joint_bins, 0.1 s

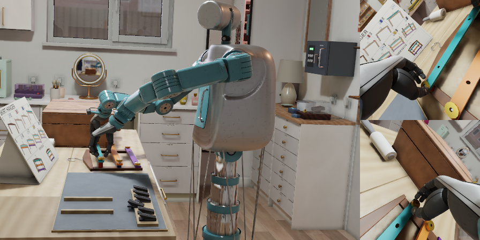R joints 46 8 -34 66 -10 -103 92, 563 -252 68, 0 0 -100, 29 -96 0, 23, tips 14 30 123, 24 66 125, 6 69 126. L joints 81 22 -109 86 40 -49 75, 539 59 69, 0 0 -100, -96 27 0, 20, tips 15 -29 124, 25 -66 126, 6 -63 125. Torso joints 411. Base. Camera 559 2048 530, -16 -97 -15, -99 16 5

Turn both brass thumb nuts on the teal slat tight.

129 129 129 134 128 122 125 88 128 127 128 128 128 128 128 128 128 132 130 130 132 132 124 126 89 128 129 128 128 128 128 128 127 128 128 128 128 128
